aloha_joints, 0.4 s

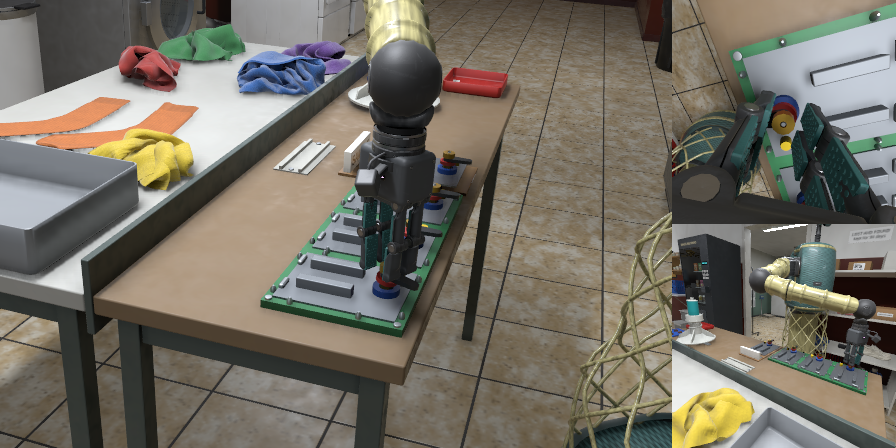R joints 75 22 85 92 -105 -80 48, 725 59 65, 0 0 -100, 40 -91 0, 29. Torso joints 775. Camera 1073 864 515, -29 -86 -42, -95 30 5
[1.301, 0.378, 1.488, 1.606, -1.827, -1.399, 0.844, 0.26, 0.775]

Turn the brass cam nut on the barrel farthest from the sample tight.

[1.347, 0.373, 1.430, 1.605, -1.789, -1.360, 0.014, 0.26, 0.774]
